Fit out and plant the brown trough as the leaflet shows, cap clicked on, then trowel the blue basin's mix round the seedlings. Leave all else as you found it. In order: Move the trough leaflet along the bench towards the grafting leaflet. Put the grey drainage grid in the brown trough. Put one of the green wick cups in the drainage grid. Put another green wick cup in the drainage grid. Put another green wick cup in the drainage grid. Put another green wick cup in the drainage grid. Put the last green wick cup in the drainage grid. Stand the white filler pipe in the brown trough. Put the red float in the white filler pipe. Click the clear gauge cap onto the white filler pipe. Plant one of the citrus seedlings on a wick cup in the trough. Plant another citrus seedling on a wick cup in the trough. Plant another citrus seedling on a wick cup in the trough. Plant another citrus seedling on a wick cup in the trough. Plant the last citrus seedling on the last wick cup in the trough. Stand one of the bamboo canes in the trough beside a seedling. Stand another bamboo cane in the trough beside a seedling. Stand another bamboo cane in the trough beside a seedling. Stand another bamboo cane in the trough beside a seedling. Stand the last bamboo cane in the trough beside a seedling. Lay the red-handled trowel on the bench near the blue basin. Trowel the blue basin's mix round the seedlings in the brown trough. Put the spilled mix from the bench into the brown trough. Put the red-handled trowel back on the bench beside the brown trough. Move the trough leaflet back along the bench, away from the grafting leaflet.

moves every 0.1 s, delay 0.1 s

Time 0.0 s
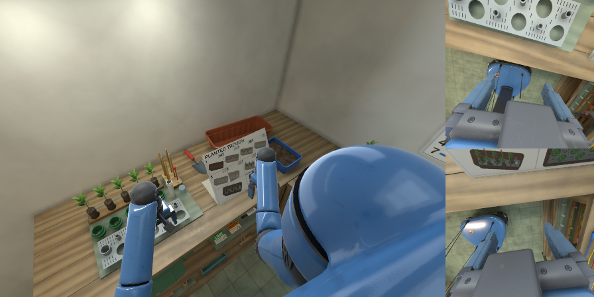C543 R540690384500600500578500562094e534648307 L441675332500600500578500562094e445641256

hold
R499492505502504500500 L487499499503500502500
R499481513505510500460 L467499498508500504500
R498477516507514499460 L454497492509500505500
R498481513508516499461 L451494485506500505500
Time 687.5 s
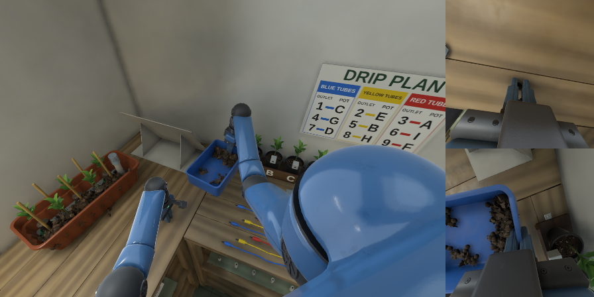C543 R507660421483598507552503586008e525625341 L438697354500600500535500594011e443624275

hold
hold
hold
L500500499500500500503
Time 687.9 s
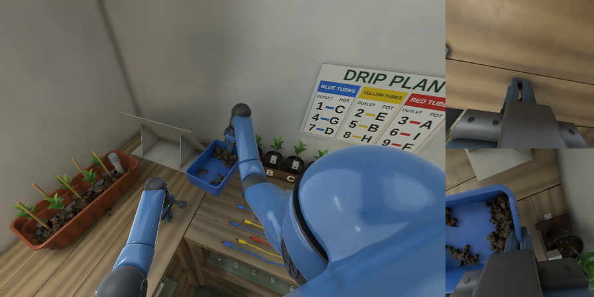C543 R507660421483598507552503586008e525625341 L438697354500600500535500594011e443624275

L500500499500500500503
L500499500500500500503
L500500500500500500497
hold
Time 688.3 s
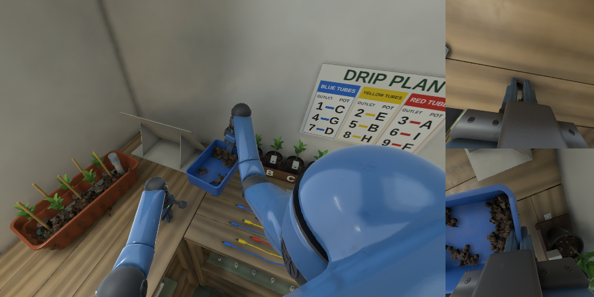C543 R507660421483598507552503586008e525625341 L438697354500600500535500594014e443624275

hold
L500499499500500500496
hold
hold
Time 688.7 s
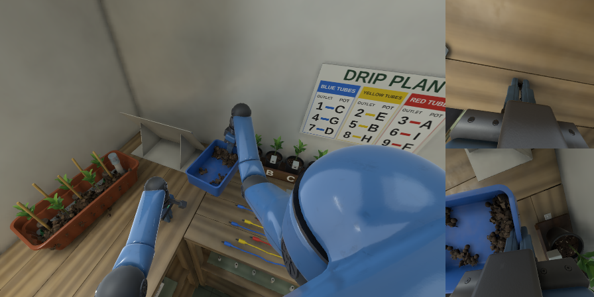C543 R507660421483598507552503586008e525625341 L438697354500600500535500594009e443624275

hold
hold
hold
hold
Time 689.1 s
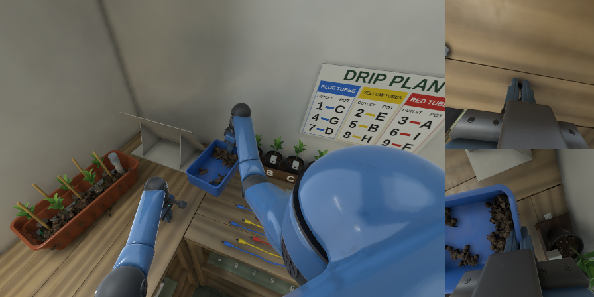C543 R507660421483598507552503586008e525625341 L438697354500600500535500594009e443624275

hold
hold
L487481497501500502500
L473464494502501504500
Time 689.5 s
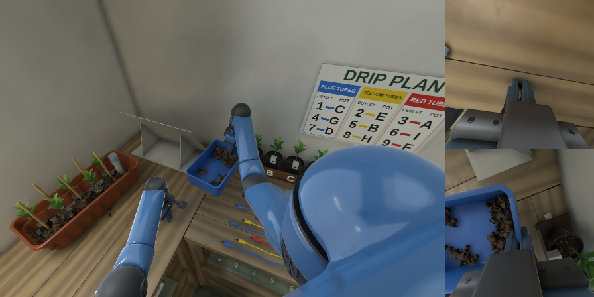C543 R507660421483598507552503586008e525625341 L438697354500600500535500594009e443624275

L464462490502502505500
L460467488502502506500
L456469488502502507500
L454472488502502507500
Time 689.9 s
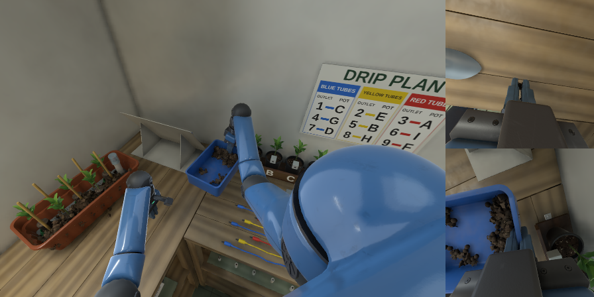C543 R507660421483598507552503586008e525625341 L424682351493600504537499593009e439630269

L453474489502502507500
L453476488502502507500
L452477488503502507500
L450480487503502508500
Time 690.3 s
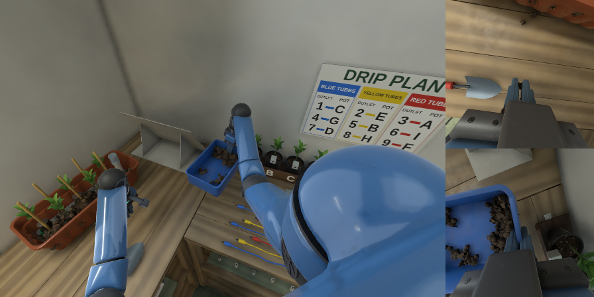C543 R507660421483598507552503586008e525625341 L403670346483598508541500591009e432632266

L449483487503502508500
L450485487503502507500
L449488487503502507500
L448491486504502508500
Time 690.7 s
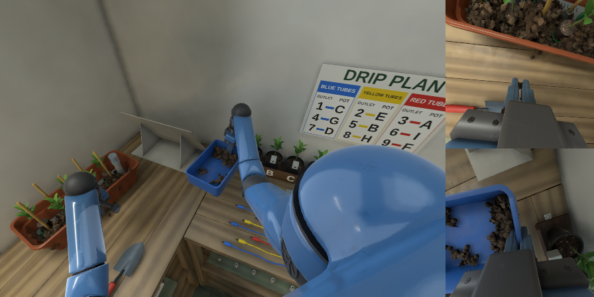C543 R507660421483598507552503586008e525625341 L380662340472595514544500590009e425633262

L449495484504502508500
L449499483503502507500
L449504488504502508500
L453511493505502508500
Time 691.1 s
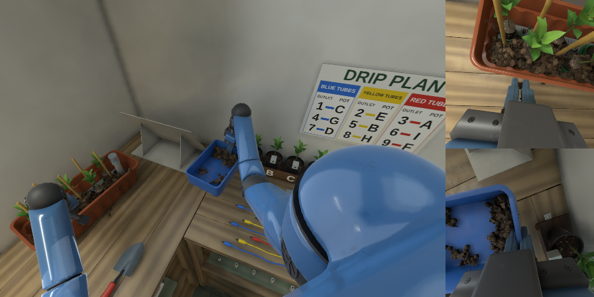C543 R507660421483598507552503586008e525625341 L357660334463591519547500589009e418634257

L471520497503501505500
L490524499
L500515500
L502504500
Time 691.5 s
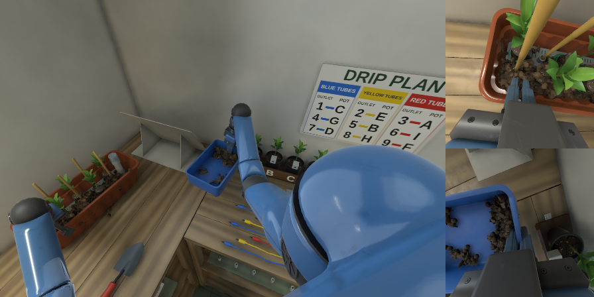C543 R507660421483598507552503586008e525625341 L344668332457587524548500588009e414634254

hold
hold
hold
hold
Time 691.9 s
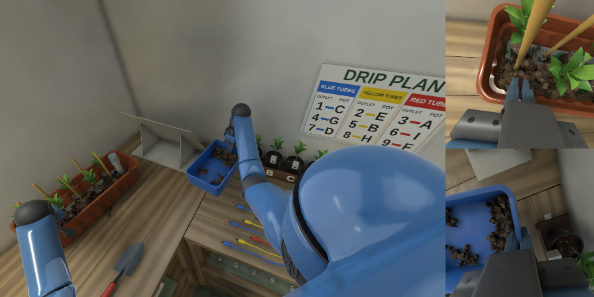C543 R507660421483598507552503586008e525625341 L344669332456587524548500588009e414635254

hold
hold
hold
hold
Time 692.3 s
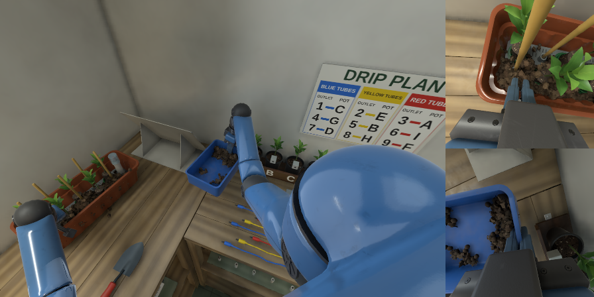C543 R507660421483598507552503586008e525625341 L344669332456587524548500588009e415635254

hold
hold
hold
hold
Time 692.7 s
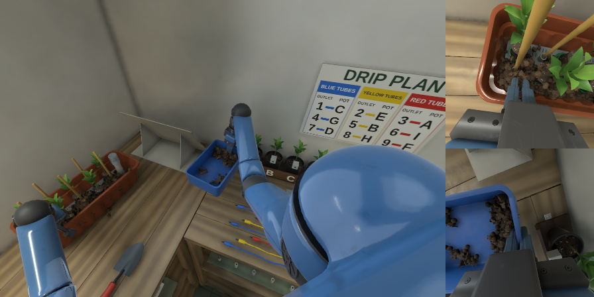C543 R507660421483598507552503586008e525625341 L344669332456587524548500588009e415635254

hold
hold
hold
hold
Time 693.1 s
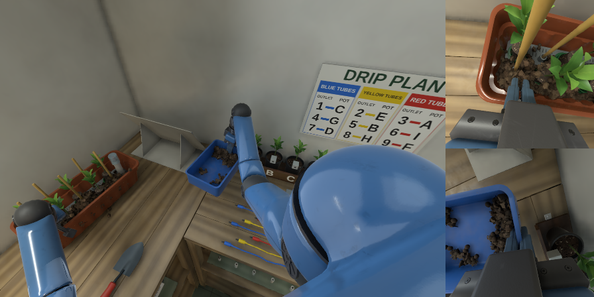C543 R507660421483598507552503586008e525625341 L344669332456587524548500588009e415635254

hold
hold
hold
hold
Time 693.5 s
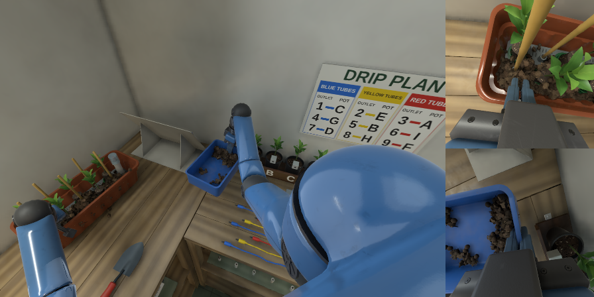C543 R507660421483598507552503586008e525625341 L344669332456587524548500588009e415635254

hold
hold
hold
hold
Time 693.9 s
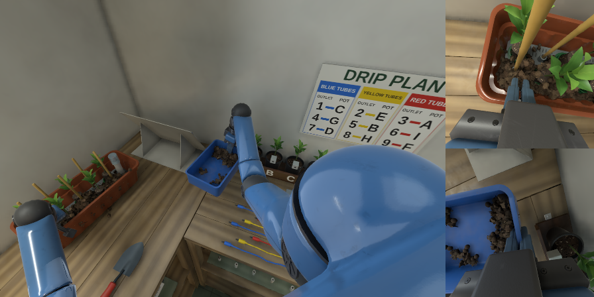C543 R507660421483598507552503586008e525625341 L344669332456587524548500588009e415635254

hold
hold
hold
hold
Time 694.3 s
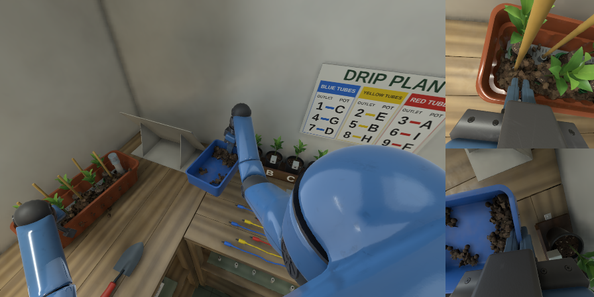C543 R507660421483598507552503586008e525625341 L344669332456587524548500588009e415635254

hold
hold
hold
hold
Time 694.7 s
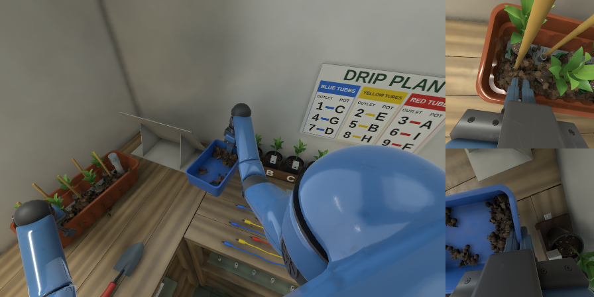C543 R507660421483598507552503586008e525625341 L344669332456587524548500588009e415635254

hold
hold
hold
hold
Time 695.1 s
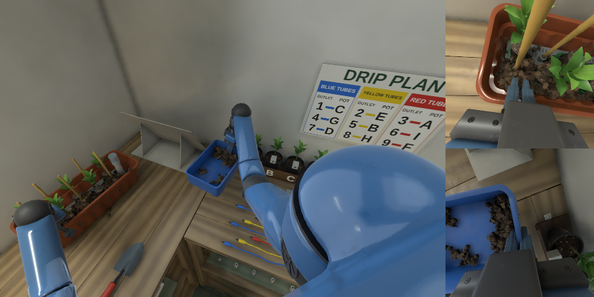C543 R507660421483598507552503586008e525625341 L344669332456587524548500588009e415635254

hold
hold
hold
hold
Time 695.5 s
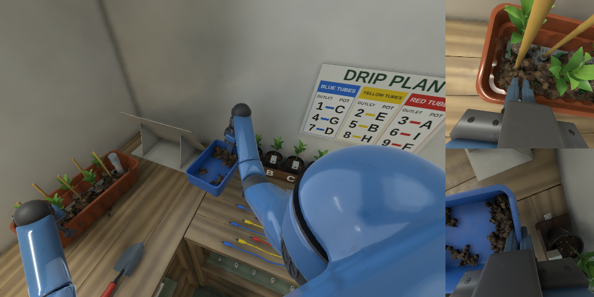C543 R507660421483598507552503586008e525625341 L344669332456587524548500588009e415635254

hold
hold
hold
hold
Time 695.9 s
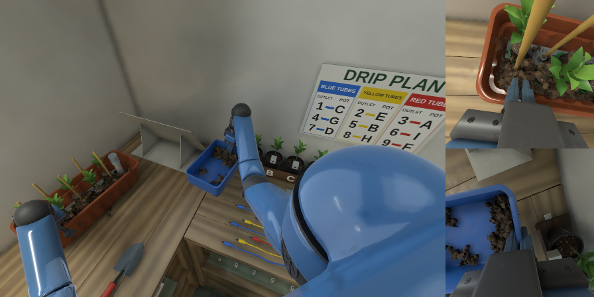C543 R507660421483598507552503586008e525625341 L344669332456587524548500588009e415635254

hold
hold
hold
hold
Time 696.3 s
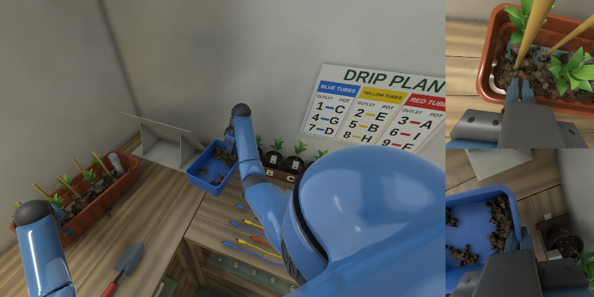C543 R507660421483598507552503586008e525625341 L344669332456587524548500588009e415635254

hold
hold
hold
hold
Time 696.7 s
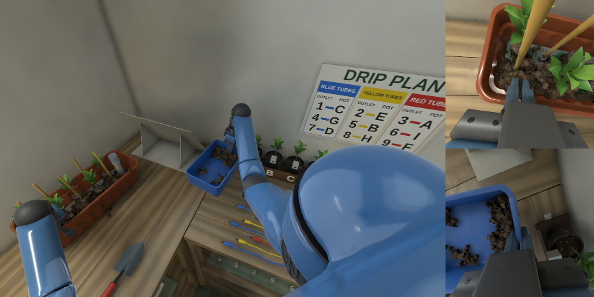C543 R507660421483598507552503586008e525625341 L344669332456587524548500588009e415635254

hold
hold
hold
hold
